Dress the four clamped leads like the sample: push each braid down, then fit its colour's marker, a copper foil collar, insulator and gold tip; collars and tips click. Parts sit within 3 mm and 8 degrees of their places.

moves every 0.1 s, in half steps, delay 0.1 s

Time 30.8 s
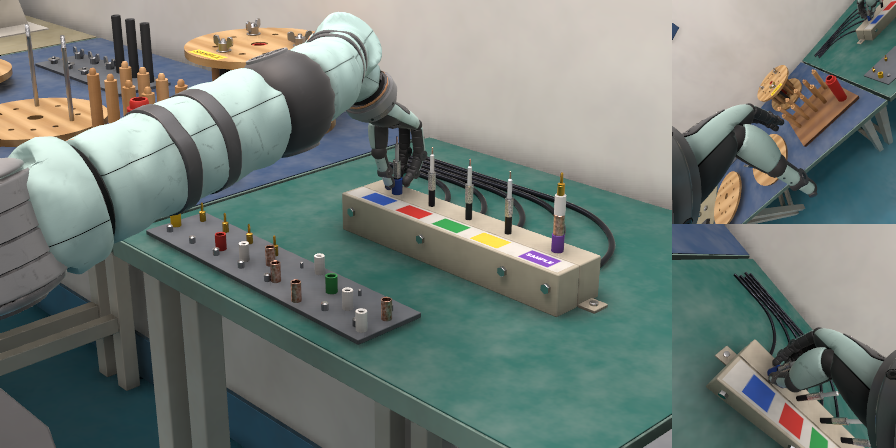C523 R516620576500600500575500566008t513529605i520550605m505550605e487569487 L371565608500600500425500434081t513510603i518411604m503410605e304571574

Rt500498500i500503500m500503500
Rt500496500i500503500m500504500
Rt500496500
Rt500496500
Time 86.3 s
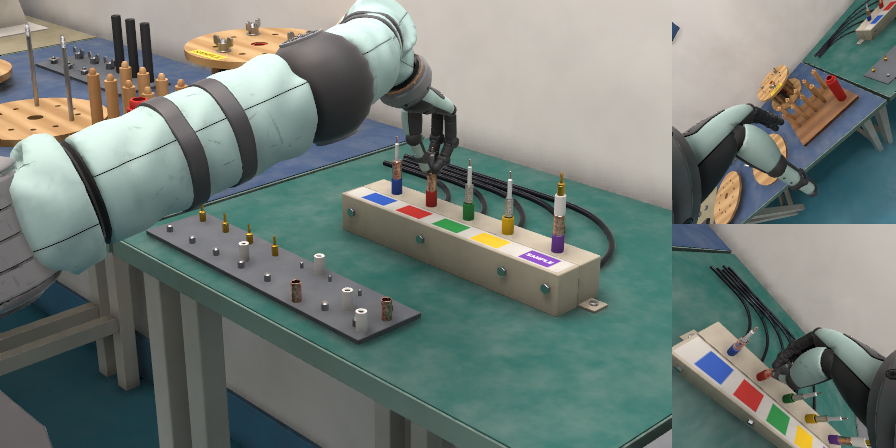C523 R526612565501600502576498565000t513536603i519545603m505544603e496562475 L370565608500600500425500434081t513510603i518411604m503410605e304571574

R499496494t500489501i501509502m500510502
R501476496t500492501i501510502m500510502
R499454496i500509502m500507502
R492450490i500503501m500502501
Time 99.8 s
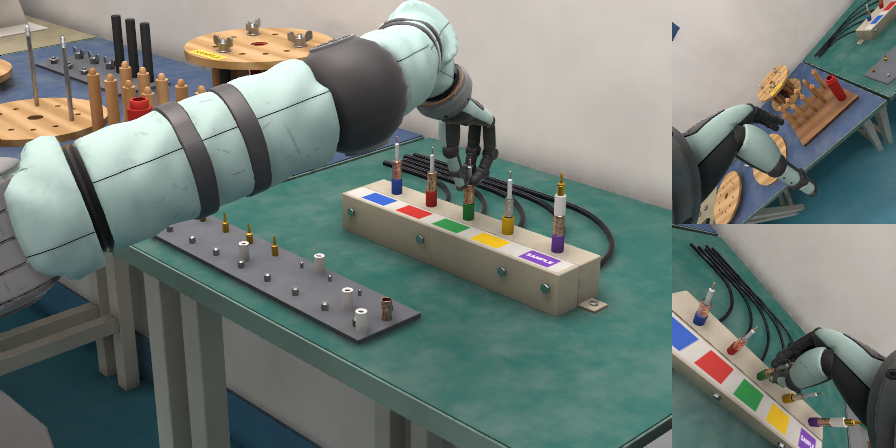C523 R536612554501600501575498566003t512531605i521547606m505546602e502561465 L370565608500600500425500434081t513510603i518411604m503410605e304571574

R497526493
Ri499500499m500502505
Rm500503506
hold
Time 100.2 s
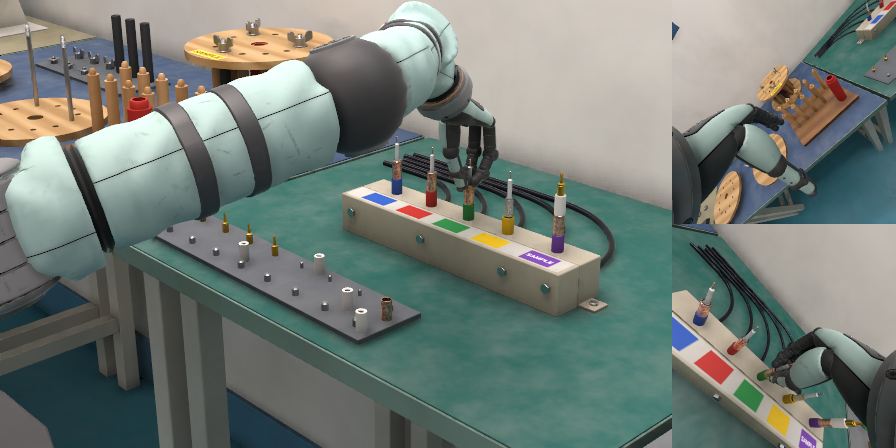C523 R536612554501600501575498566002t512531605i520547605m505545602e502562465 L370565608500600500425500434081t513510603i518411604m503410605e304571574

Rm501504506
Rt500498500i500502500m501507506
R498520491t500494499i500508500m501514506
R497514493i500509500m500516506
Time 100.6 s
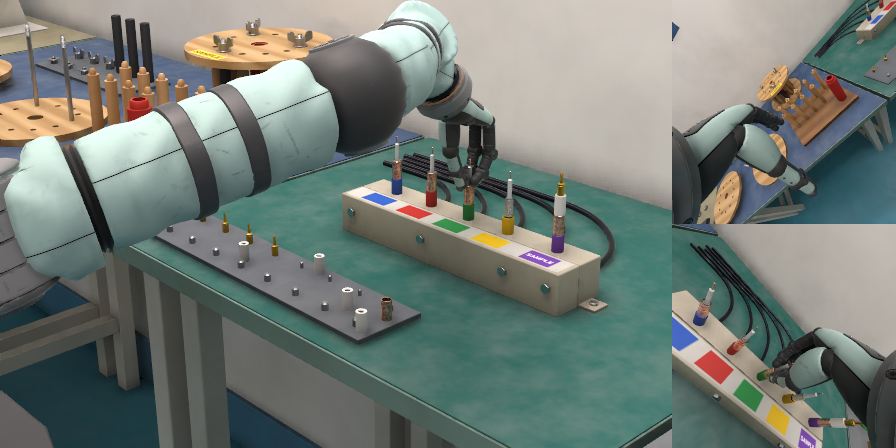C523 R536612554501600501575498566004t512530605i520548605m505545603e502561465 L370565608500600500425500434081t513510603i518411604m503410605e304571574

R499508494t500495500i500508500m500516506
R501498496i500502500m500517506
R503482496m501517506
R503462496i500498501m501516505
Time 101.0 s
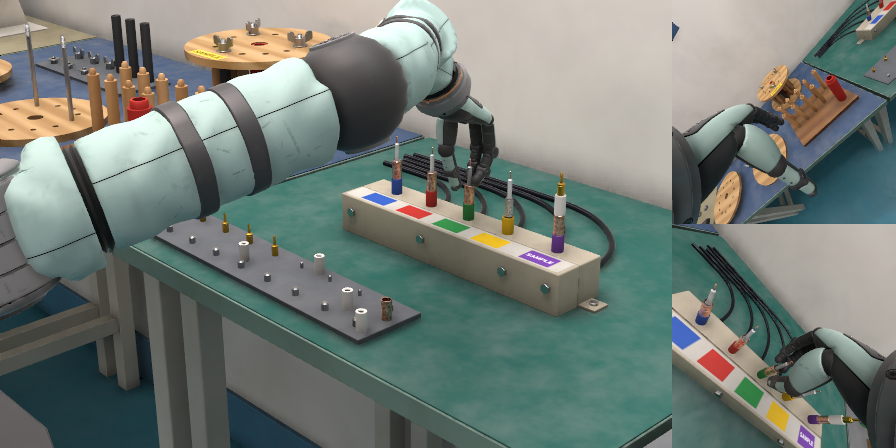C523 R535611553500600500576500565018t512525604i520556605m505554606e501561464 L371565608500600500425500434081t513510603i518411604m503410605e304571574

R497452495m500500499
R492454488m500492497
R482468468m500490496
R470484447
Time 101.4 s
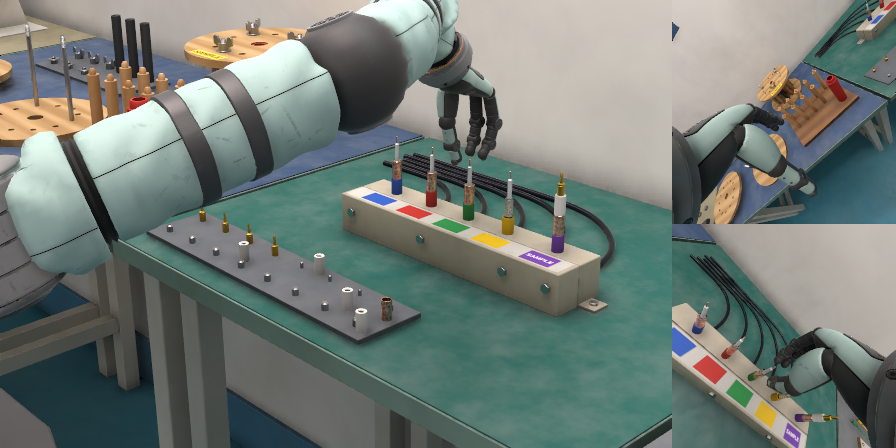C523 R534602552500600500576500565020t512524605i520555606m506559607e501556463 L371565608500600500425500434081t513510603i518411604m503410605e304571574

R461500431
R455510420
R450518414
R449526416
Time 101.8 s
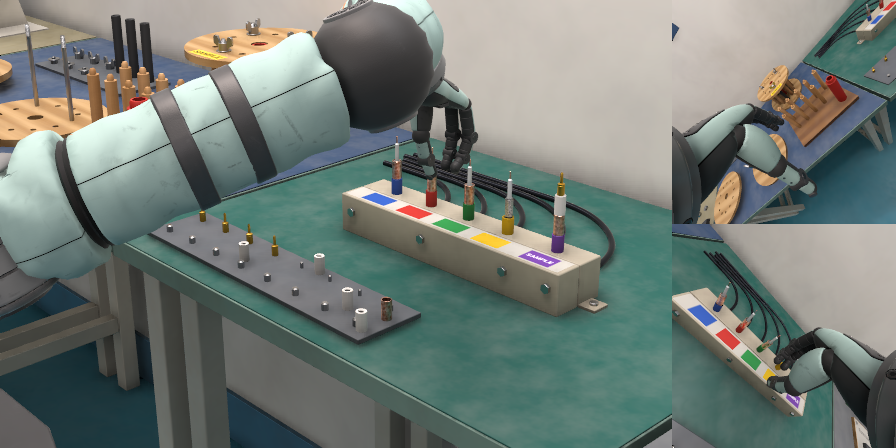C523 R525603536501600501576499565018t512524605i520555606m506555605e504551448 L371564608500600500425500434081t513510603i518411604m503410605e304571574

R453534421
R454544424
R459554431
R467560440
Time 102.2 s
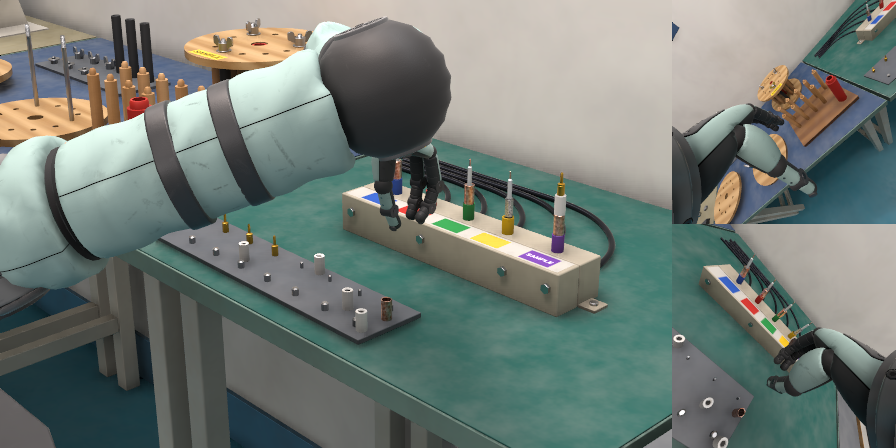C523 R515611519501600501576499565018t512524605i520555606m506555605e506551432 L371564608500600500425500434081t513510603i518411604m503410605e304571574

R476554458
R485542475
R494524489
hold
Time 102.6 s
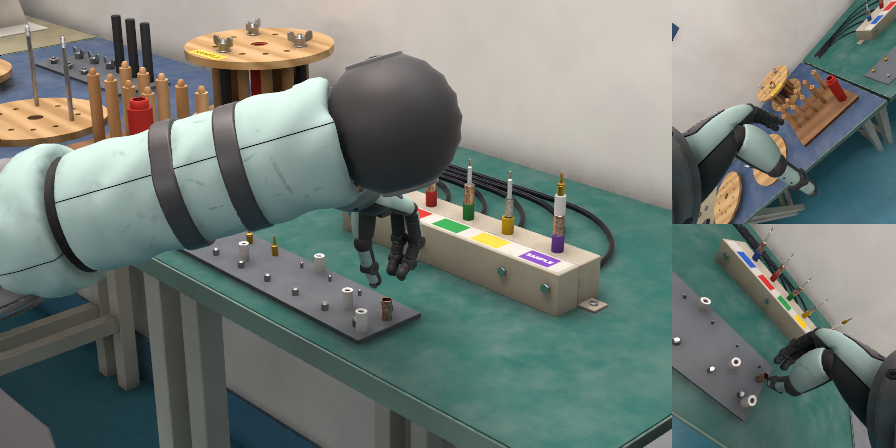C523 R510622512500600500576500565018t512524605i520555606m506555605e507555426 L371564608500600500425500434081t513510603i518411604m503410605e304571574

hold
hold
R499498496
hold
hold
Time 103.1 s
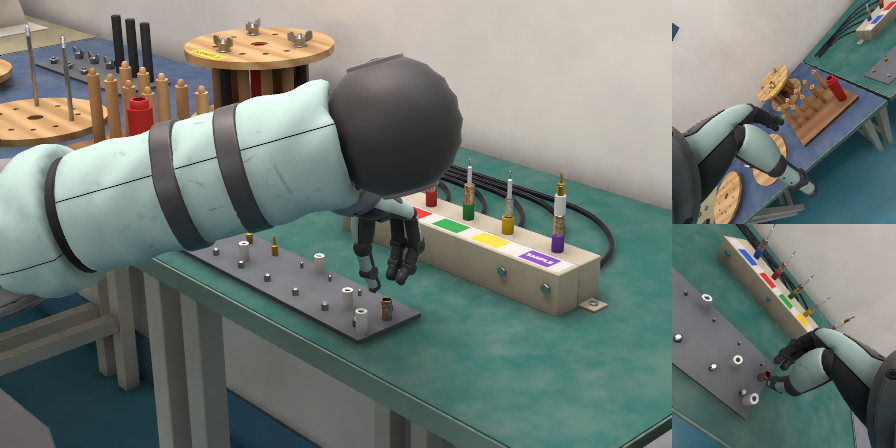C523 R510623512500600500576500565018t512524605i520555606m506555605e507556426 L371565608500600500425500434081t513510603i518411604m503410605e304571574

R500514498
R500528500
R500528498
R500520498
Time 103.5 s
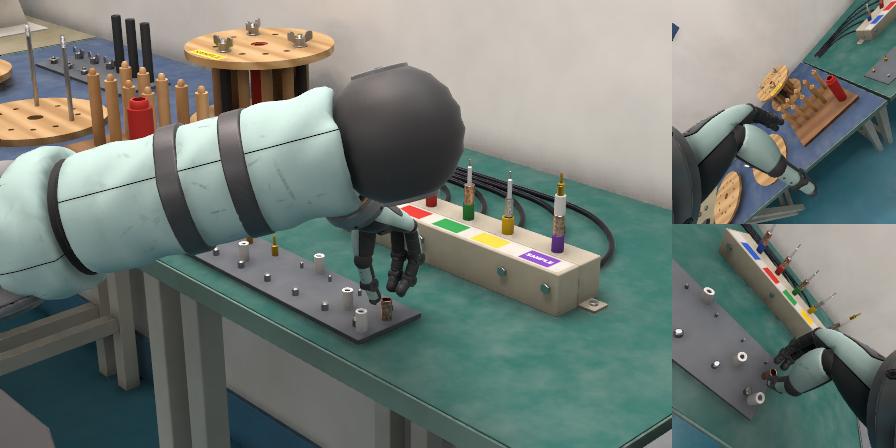C523 R510627512500600500576500565018t512524605i520555606m506555605e508557427 L371565608500600500425500434081t513510603i518411604m503410605e304571574

R498510498
hold
hold
hold
Rt500505500i500494500m500495500
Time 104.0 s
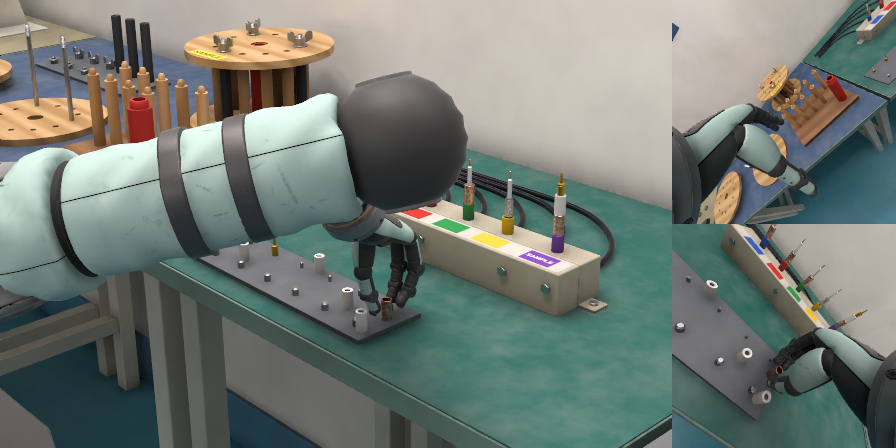C523 R510629512500600500576500565018t512524605i520555606m506555605e508559428 L371565608500600500425500434081t513510603i518411604m503410605e304571574

hold
Rt500505500i500493500m500495500
Rt500505500i500493500m500495500
Rt500505500i500493500m500495500
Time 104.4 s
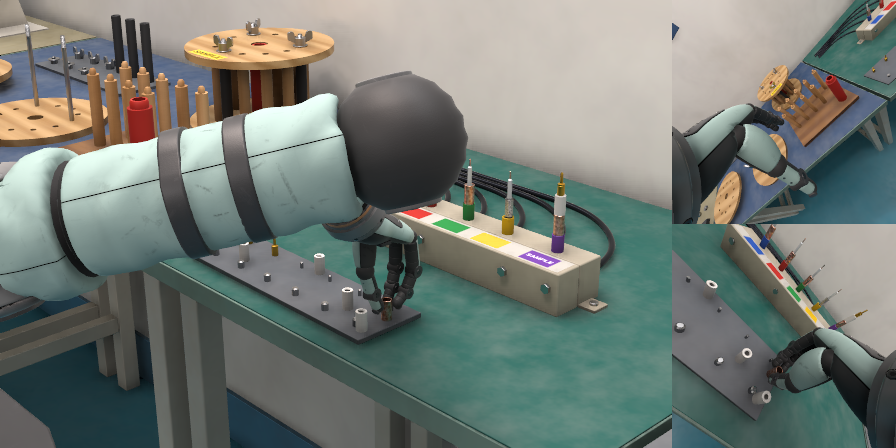C523 R510629512500600500576500565008t512529605i520549606m506550605e508559428 L371565608500600500425500434081t513510603i518411604m503410605e304571574

Rt500501500i500497499m500497500
Rt501505498i499496498m499498499
Rt501509497i499496498m499497498
Ri499497499m499498498
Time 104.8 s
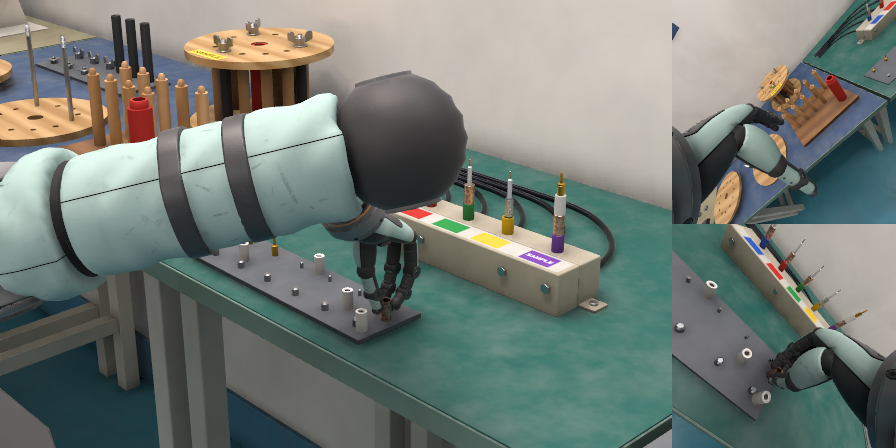C523 R510629512500600500576500565005t512529605i520545606m505548606e508559428 L371565608500600500425500434081t513510603i518411604m503410605e304571574

Rt501510497i499496499m500496498
R500486498i499495498
R500462498
R506438501
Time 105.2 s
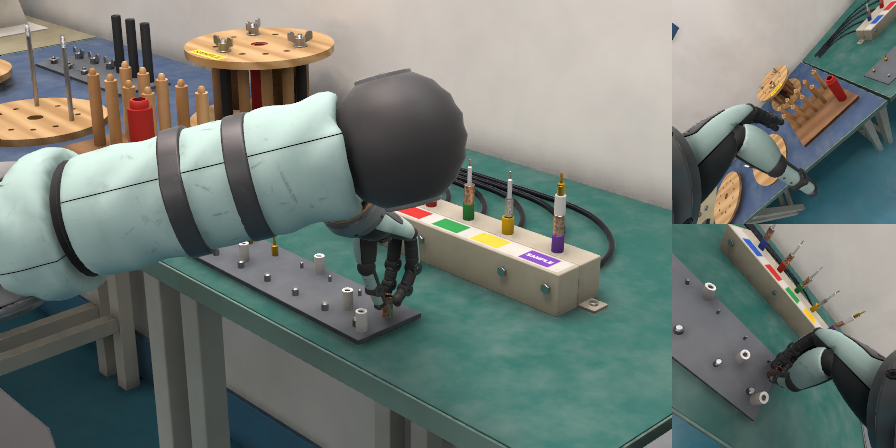C523 R510627512500600500576500565003t512531605i520545606m505548605e508558427 L371565608500600500425500434081t513510603i518411604m503410605e304571574

R514418511
R526410522
R540416533
R553430543
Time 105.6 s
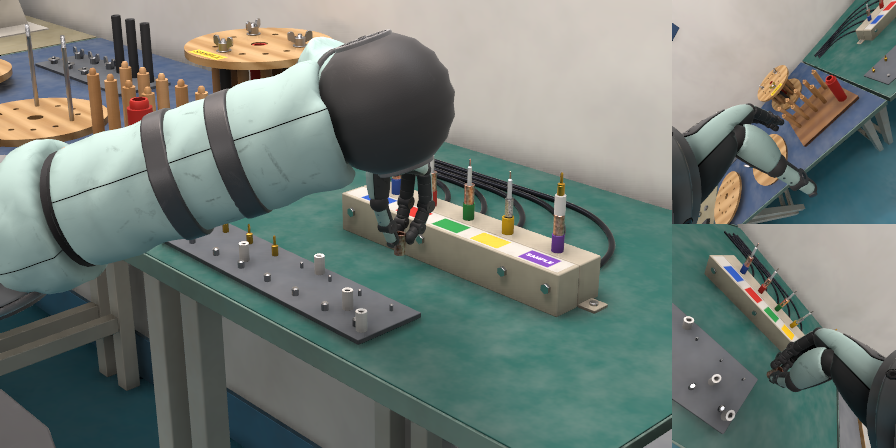C523 R515610516500600500576500565003t512531605i520545605m505548605e506552426 L371564608500600500425500434081t513510603i518411604m503410605e304571574

R561446551
R568458556
R571470561
R573484562
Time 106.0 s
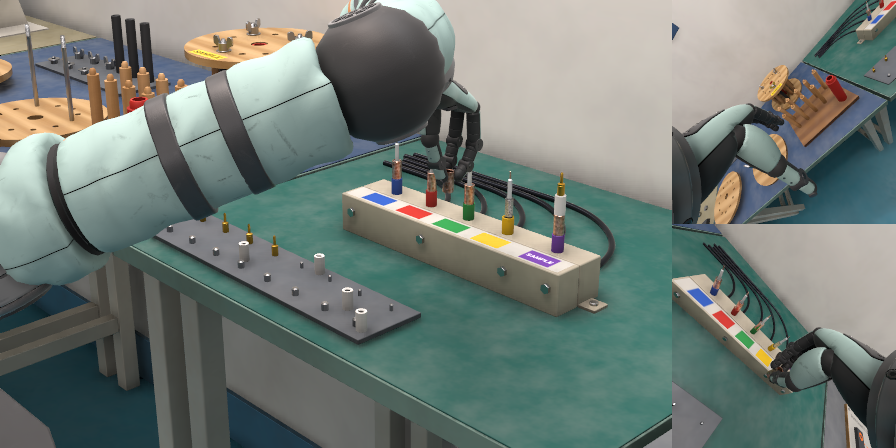C523 R529599528499600500576501565003t512531605i520545605m505548605e505549436 L371565608500600500425500434081t513510603i518411604m503410605e304571574

R572494559
R561502551
R546506536
R529506520
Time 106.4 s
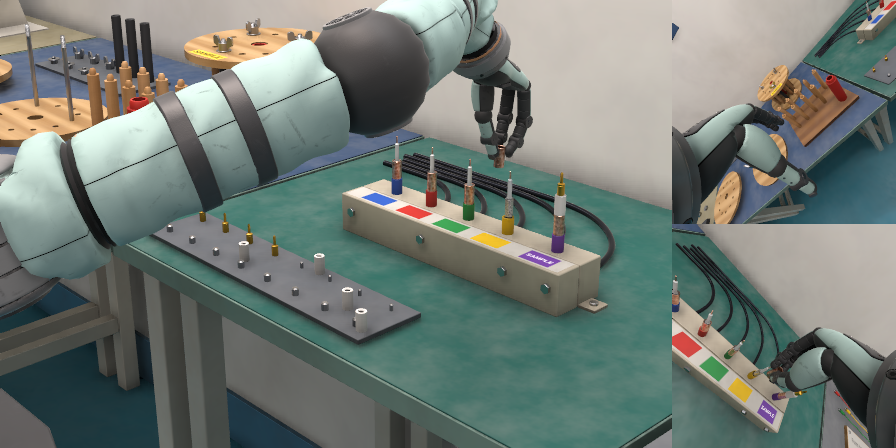C523 R544598541499600500575501566003t512531605i520545605m505548605e504553452 L371565609500600500425500434081t513510603i518411604m503410605e304571574

hold
hold
hold
hold
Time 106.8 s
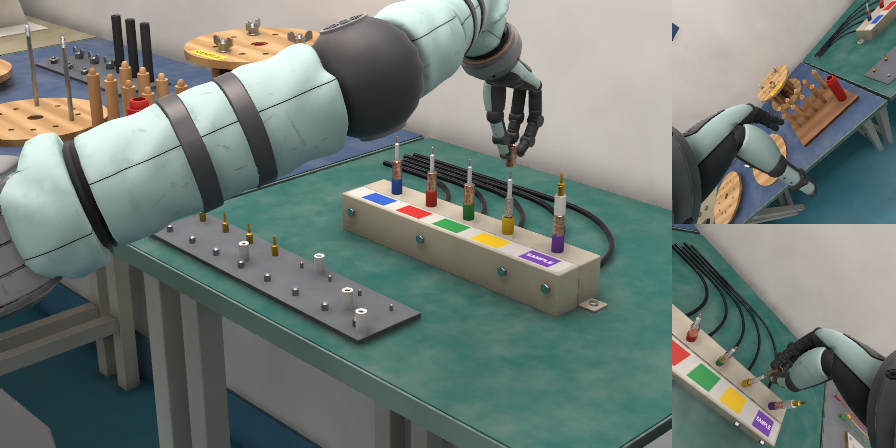C523 R546599543500600500576500566003t512531605i520545605m505548605e503555457 L371565608500600500425500434081t513510603i518411604m503410605e304571574

R500512498
R500524498
R500530498
R501534496
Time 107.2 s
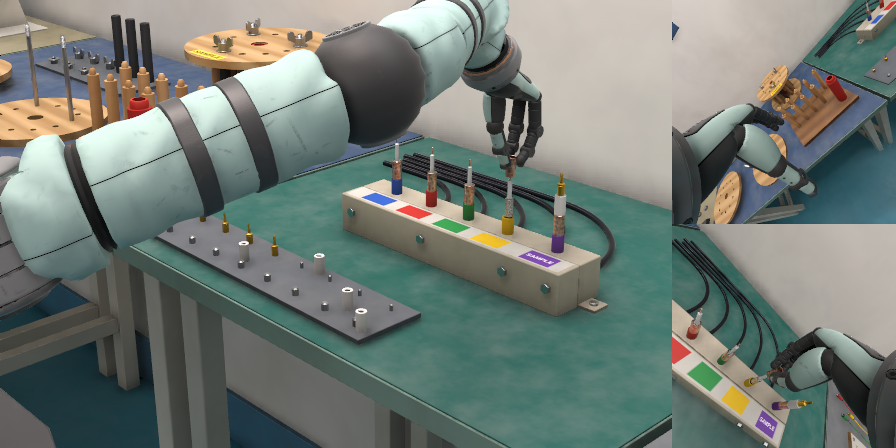C523 R546603543500600500576500565003t512531605i520545605m505548605e504557457 L371565608500600500425500434081t513510603i518411604m503410605e304571574

R499538496
R499540496
R498532498
R498522498
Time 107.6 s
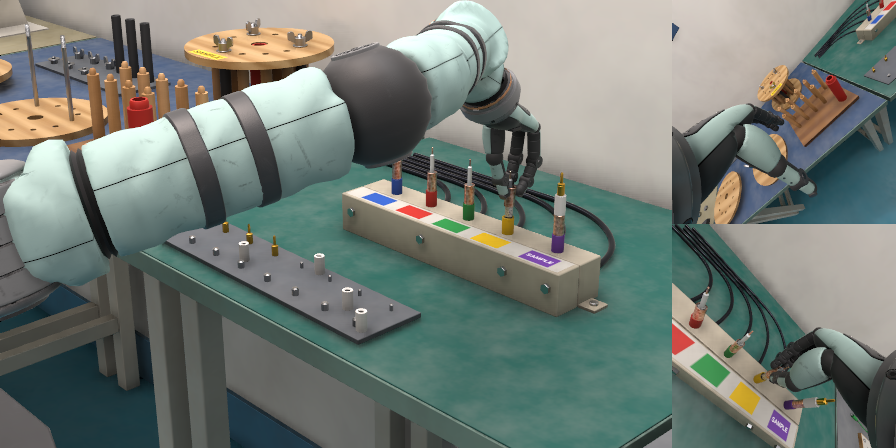C523 R546612543500600500576500565003t512531605i520545605m505548605e505561456 L371565608500600500425500434081t513510603i518411604m503410605e304571574

R500510498
R501502496
hold
hold
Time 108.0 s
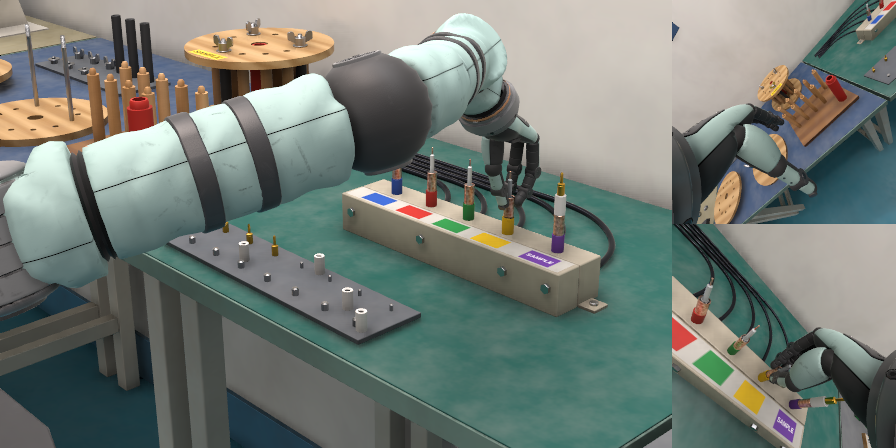C523 R546614543500600500576500565003t512530605i520545605m505548605e505562457 L371565608500600500425500434081t513510603i518411604m503410605e304571574

Rt502506498i499497499
Rt501502500i500499500m500499500
R500496498t500499500i500501500m500501500
R498494498t499499500i500501500m500502500
R499486496t500499500i500502500m500503500
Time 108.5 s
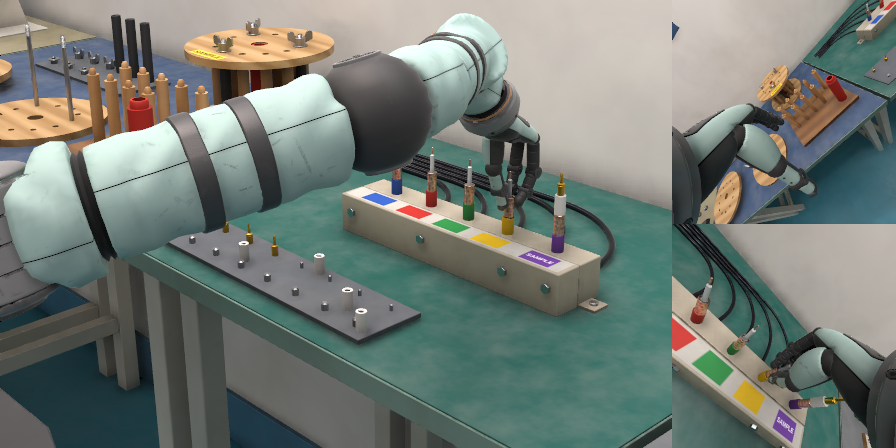C523 R546614543500600500576500565005t513529605i521546606m506548605e505562457 L371565608500600500425500434081t513510603i518411604m503410605e304571574

R499478496t500498500i500503500m500503500
R495476493t500496500i500504500m500503500
R492480490t500497500
Rt500499500i500504500
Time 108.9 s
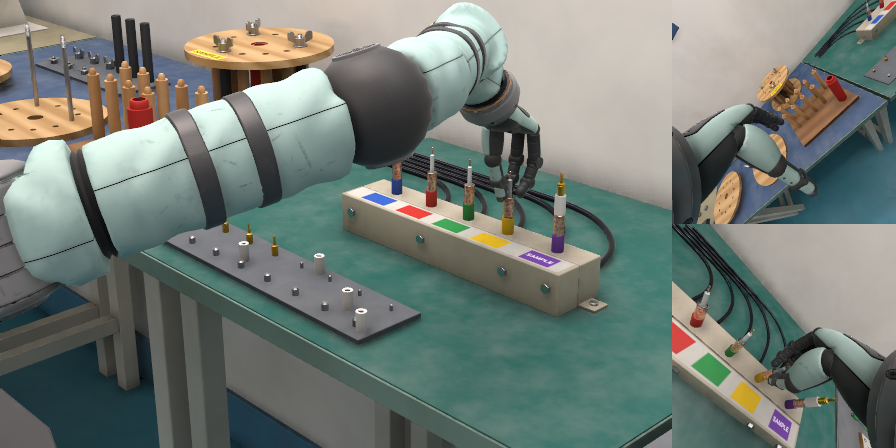C523 R546610543500600500576500565010t512527605i521548606m506551605e505561456 L371565608500600500425500434081t513510603i518411604m503410605e304571574

hold
hold
hold
Rt500505500i499496500m500497500
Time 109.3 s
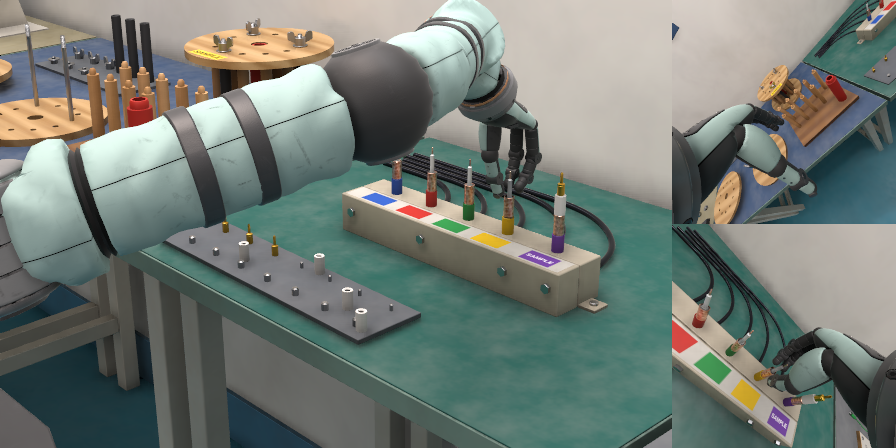C523 R545610542500600500576500565014t512526605i521552606m506552605e505560455 L371565608500600500425500434081t513510603i518411604m503410605e304571574

Rt501505499i499498500m500499500
R499498496t501509498i499496499m500497499
Rt500503500i500497500m500496500
Rt500504499i500497499m500498499
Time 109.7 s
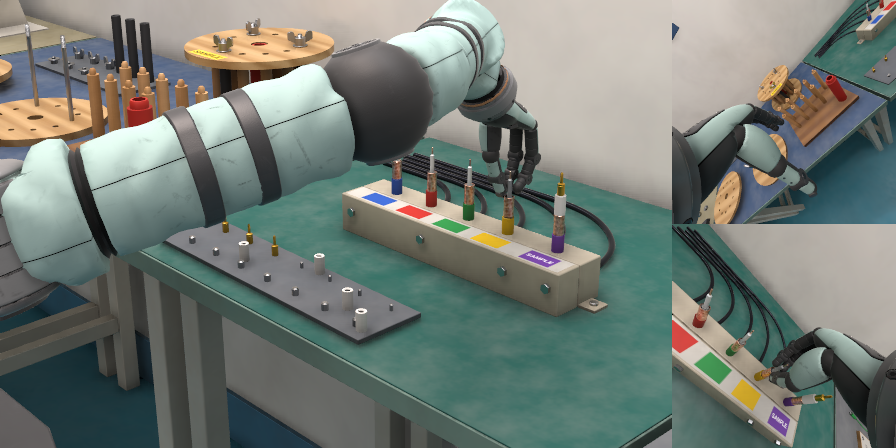C523 R545610542500600500576500565005t513532604i520549605m506550605e505560455 L371565608500600500425500434081t513510603i518411604m503410605e304571574

Rt500506498i500496499m500497499
Rt500499500i500499500m500499500
hold
R499498496m500499501
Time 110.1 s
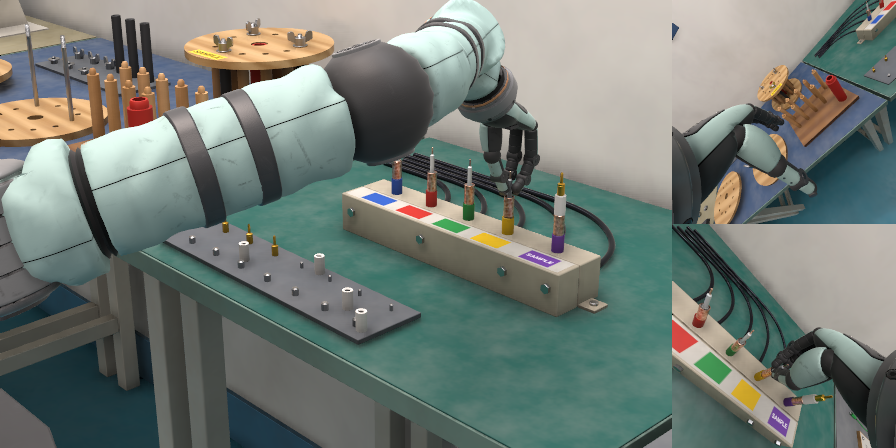C523 R545610542500600500576500565000t513535603i520547605m506548605e505560455 L371565608500600500425500434081t513510603i518411604m503410605e304571574

R499500496
hold
R498506498
R498512498
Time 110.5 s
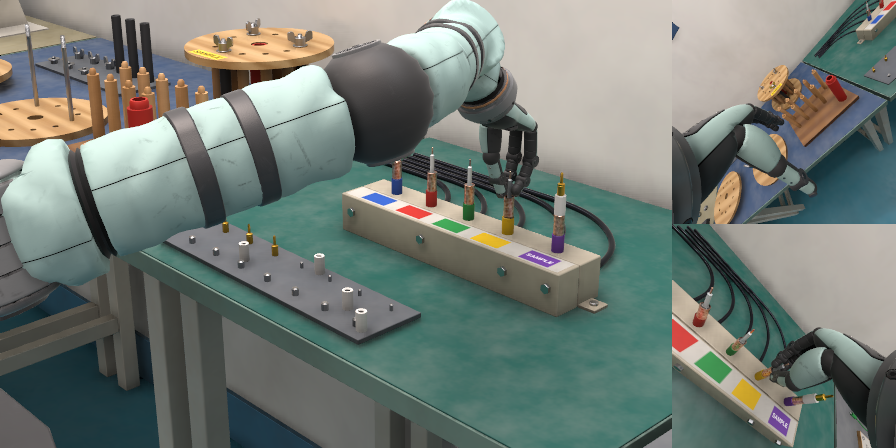C523 R545610542500600500576500565003t513532604i520547606m506547606e505560455 L371565608500600500425500434081t513510603i518411604m503410605e304571574

R499514496
R499520496
R500528498
R500532498
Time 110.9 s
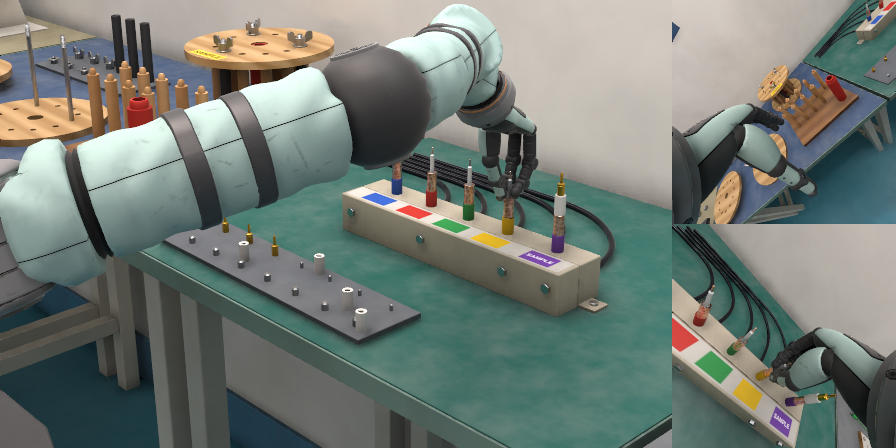C523 R545611542501600501576498565002t513532604i520546605m505546605e505561455 L370564608500600500425500434081t513510603i518411604m503410605e304571574

R499534496
Ri501502501m500502501
hold
hold
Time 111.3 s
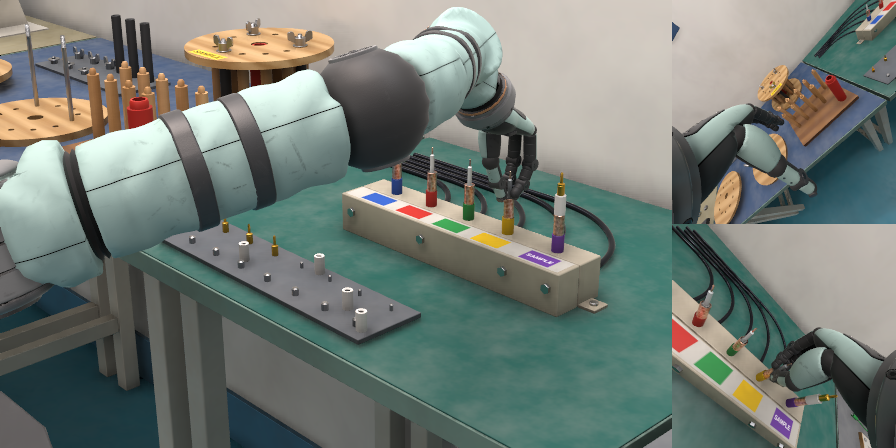C523 R545611542502600502576497565001t513532604i520545605m505546604e505561455 L370565608500600500425500434081t513510603i518411604m503410605e304571574

R499522496t500494500i501510501m500509501
R499514496t500493500i501512501m500512501
R499506496i501513501m500513501
R501492496i501513502m500512502
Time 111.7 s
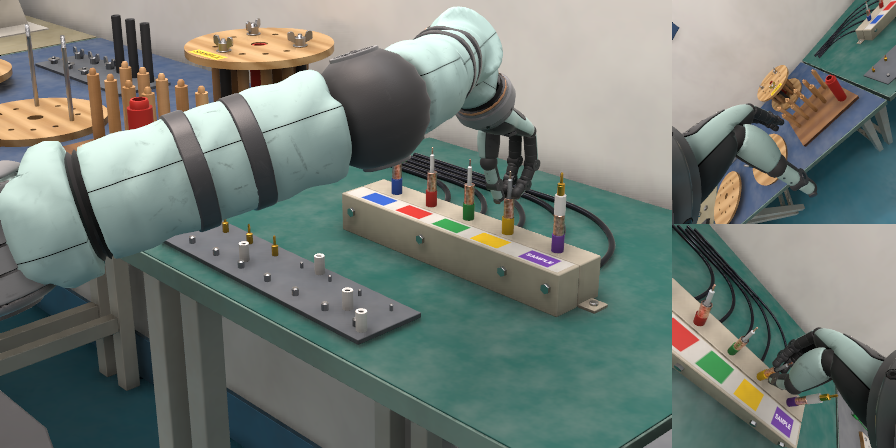C523 R545611542501600501576499565010t513527604i520549604m505551604e505561455 L370565608500600500425500434081t513510603i518411604m503410605e304571574

R501472496i501513502
R496450497i500501500m500499500
R491448496i499495500m500495500
R480456496500498500500
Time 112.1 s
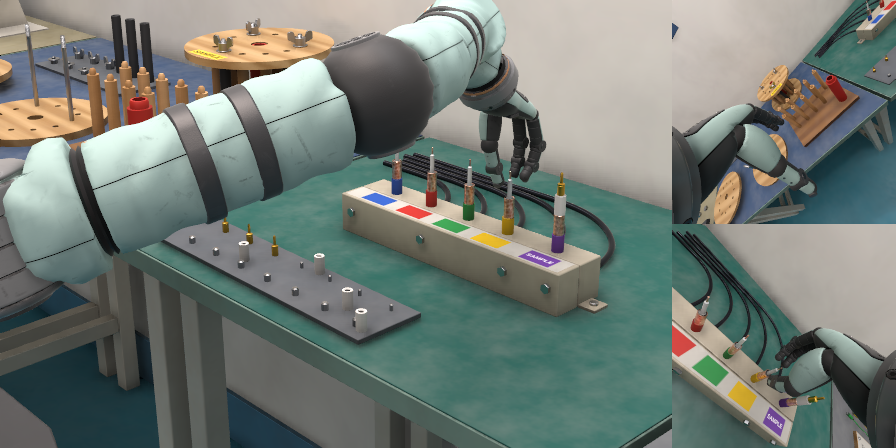C523 R545605542500600500576500565022t513525604i520560605m505559605e505558455 L371565609500600500425500434081t513510603i518411604m503410605e304571574

R455472501
R431484507500498500500i500498500m500498500
R414492509500496500500
R402500509
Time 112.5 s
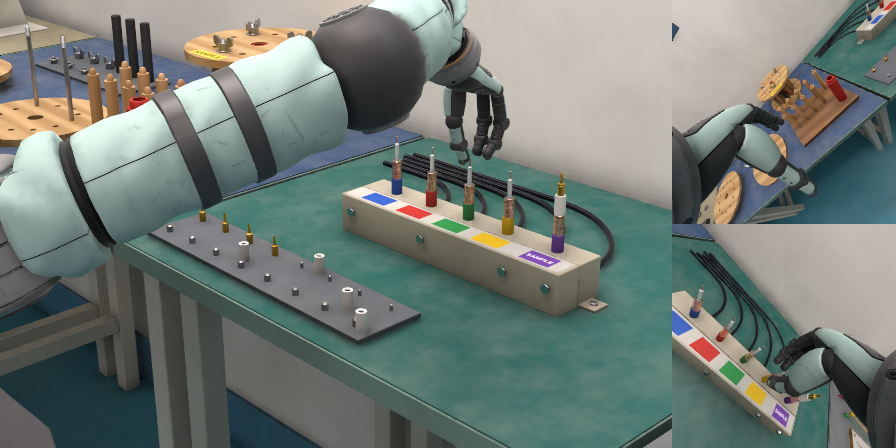C523 R533600543501600500574499567017t513525604i520554606m505555605e504553454 L371565608500600500425500434081t513510603i518411604m503410605e304571574

R400506509500498502500
R400512509500496502500
R402516511
R404518509500496502500
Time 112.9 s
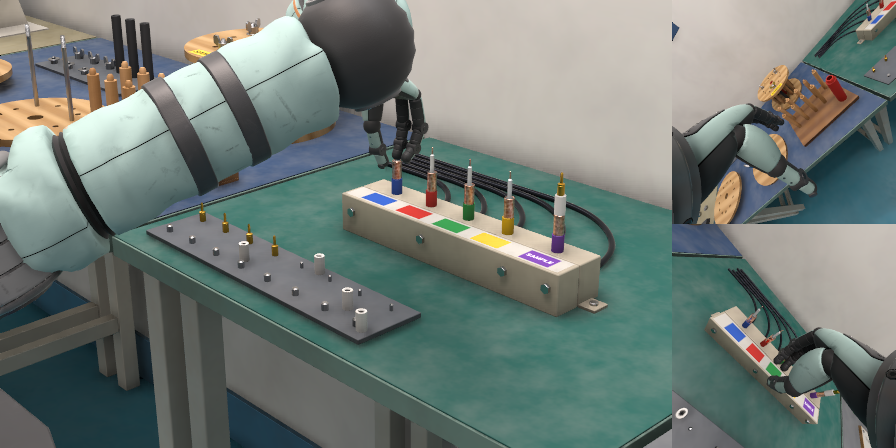C523 R511602546500600500573500569017t513525604i520554606m505554605e502549455 L371564608500600500425500434081t513510603i518411604m503410605e304571574

R404522509
R404528509500496500500
R407532508500496500500
R411538509500496502500
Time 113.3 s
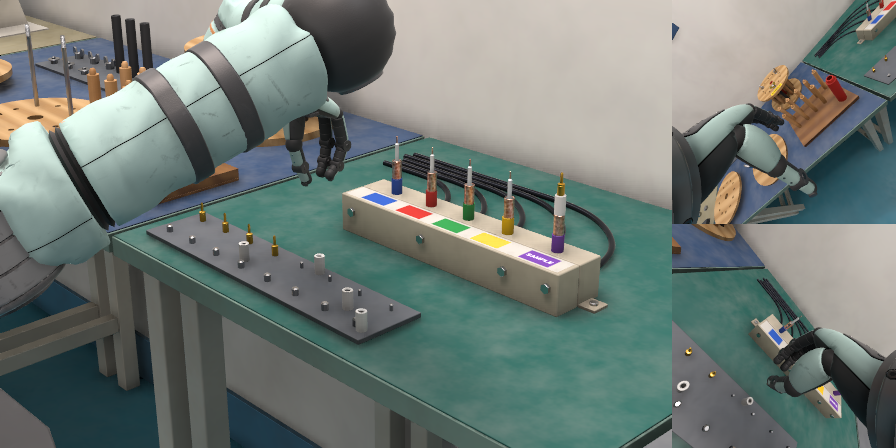C523 R490608549501600500571499571017t513525604i520554606m505554605e498548462 L371565608500600500425500434081t513510603i518411604m503410605e304571574

R419548508
R429554506500498500500
R451546502
R472536498
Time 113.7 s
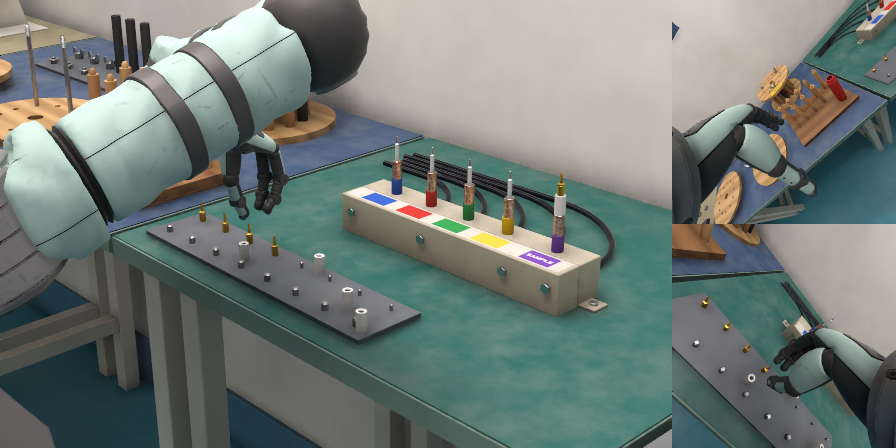C523 R473619551501600500570500572017t513525604i520554606m505554605e494550472 L371565608500600500425500434081t513510603i518411604m503410605e304571574

R488518498
hold
R500498498
hold
hold
